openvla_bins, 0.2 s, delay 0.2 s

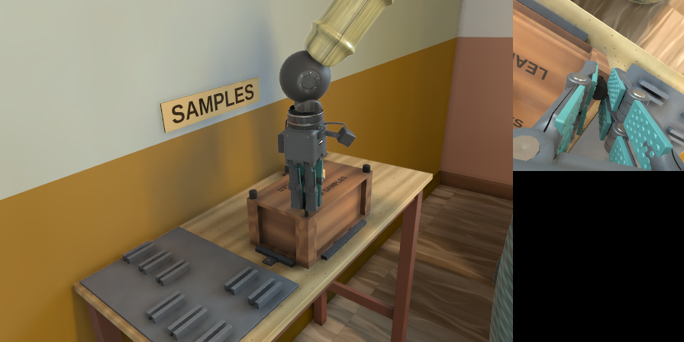R 96 53 759, 6 92 40, -44 38 -81, 13. Camera 507, -6 -91 -40

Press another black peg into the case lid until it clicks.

128 134 131 128 128 128 17
